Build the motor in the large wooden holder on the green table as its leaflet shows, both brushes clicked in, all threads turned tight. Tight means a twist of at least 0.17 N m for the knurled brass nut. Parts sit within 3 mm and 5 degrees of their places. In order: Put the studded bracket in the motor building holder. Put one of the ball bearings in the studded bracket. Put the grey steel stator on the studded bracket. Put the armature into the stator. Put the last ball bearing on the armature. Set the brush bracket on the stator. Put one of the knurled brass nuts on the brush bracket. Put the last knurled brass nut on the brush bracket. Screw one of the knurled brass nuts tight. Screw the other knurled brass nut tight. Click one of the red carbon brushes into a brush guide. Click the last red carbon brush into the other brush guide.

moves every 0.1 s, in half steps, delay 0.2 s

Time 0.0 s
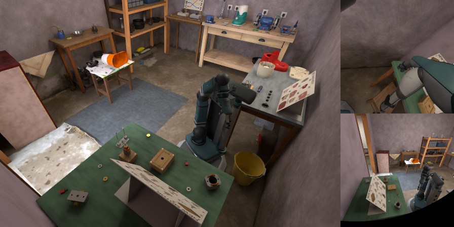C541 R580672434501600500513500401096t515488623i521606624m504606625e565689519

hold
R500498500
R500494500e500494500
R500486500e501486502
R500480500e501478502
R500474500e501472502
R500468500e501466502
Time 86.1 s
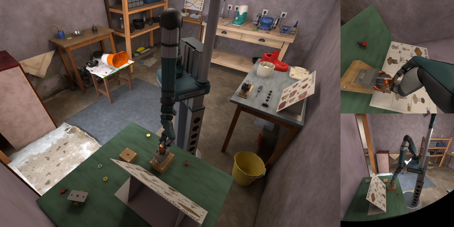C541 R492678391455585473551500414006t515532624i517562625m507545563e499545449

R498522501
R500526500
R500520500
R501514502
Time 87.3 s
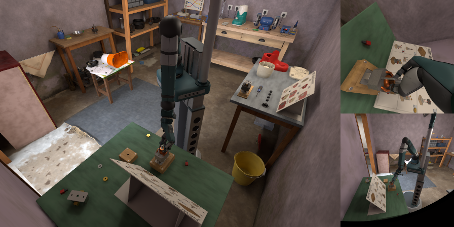C541 R492685391455585473551500414006t515532624i517562625m507545563e499551443

R500500500t500497500i501503500
Rt500496500i501504500
hold
Rt500497500i500502500m500500501
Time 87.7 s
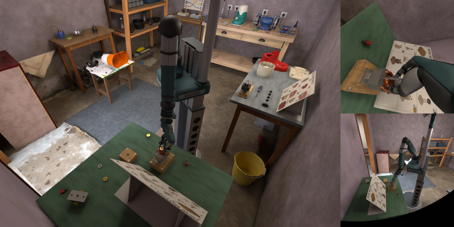C541 R491685391454585473551500414010t515530624i516564625m507545563e499551443

Rt500497500i499502500m500499505
R500498500i498502500m500500506
R502492501i499502501m500500506
R505482503500498500500m499500506
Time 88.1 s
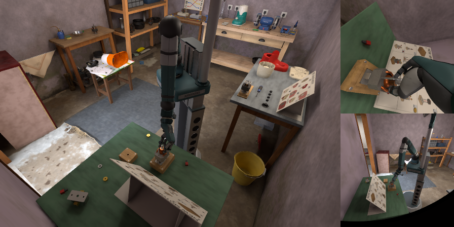C541 R491685391454585473551500414015t515525624i516567625m507544566e499551443

R508464506i500501500m499499504
R511452509500496500500m500499503
R513452509m500500502
R510460506500498500500
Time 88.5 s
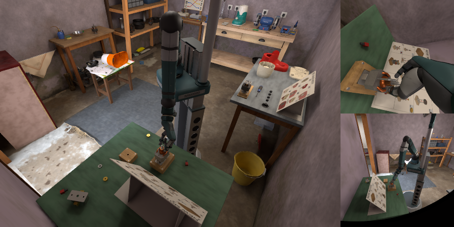C541 R493678392455585473552500415017t515524624i516569625m506543573e500545449

R505478503
hold
hold
hold
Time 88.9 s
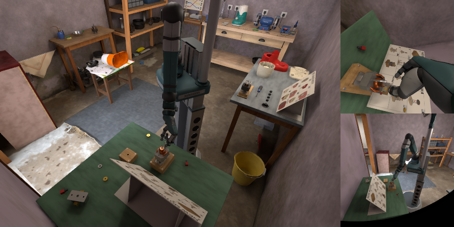C541 R494673392455585472553500415017t515524624i516570625m506544574e501541454

Rt500496501i499505501
Rt500485502i499517502
Rt500473501i499528500
Rt501469498i501528497
Rt501477497i501519496
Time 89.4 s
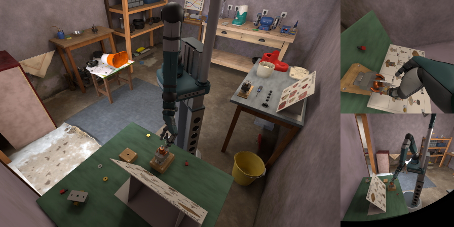C541 R494673392455585472553500415032t514515625i515581627m506544574e501541454

Ri501509498
hold
hold
hold
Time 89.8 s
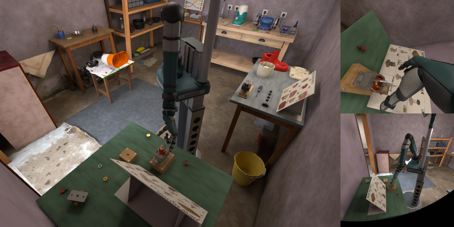C541 R494673392455585472553500415072t515488623i516606624m506544574e501541454

R485490500500502500500t500511502i500494502
R468482498500508500500t500517501i500489502
R441484497500514500500t500515498i500488501
R417492498499518502500t500511493i500489497
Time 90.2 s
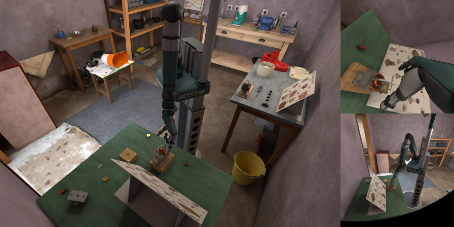C541 R491671392454585473551500414060t515497625i516600626m506544574e500540456

R396504499499524502500t500511486i499490491
R383514505499526502500t500510485i500487482
R379522512499526504500t501511489i501489485
R380530516499526504500t501510494i501490491
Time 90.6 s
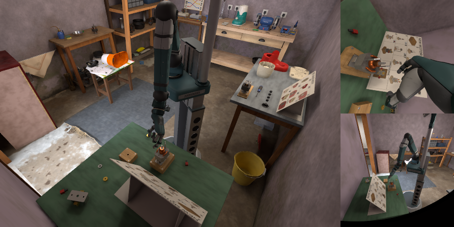C541 R475671392450584479539500408037t516512615i515585620m506544574e494540456

R382540515499524504500t500502500i500500501
R383548513497522505500t500508498i501492498m500500498
R388556506498520507500t500502499i500496499m500500501
R391562496500518506500i501496499m500500501
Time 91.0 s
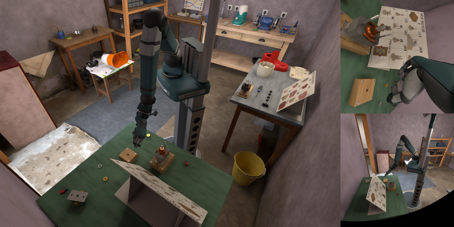C541 R451678395445583488522500402024t516520607i516575609m506544574e482546452

R396566483499514504500t500498500i500497500m500500501
R400568473499512504500t501506498i502490497m500500497
R403566464500510506500t500501500i500498499m500500499
R404562460500508506500t500499501i499503501m500500501
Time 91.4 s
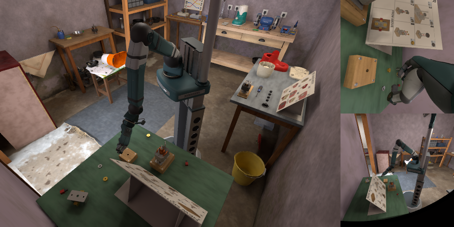C541 R429691393442581494510500401018t516523606i517569607m506544574e468559446

R408558461499508504500i499506502m500500502
R420550464499506502500
R441540474499504502500
R465530485499502502500
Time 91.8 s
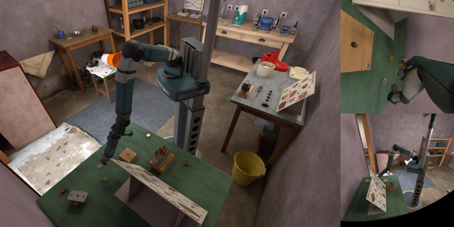C541 R407705384439579498503500400018t517523607i517570608m506544574e456579441

R485518492
hold
R500500500
hold
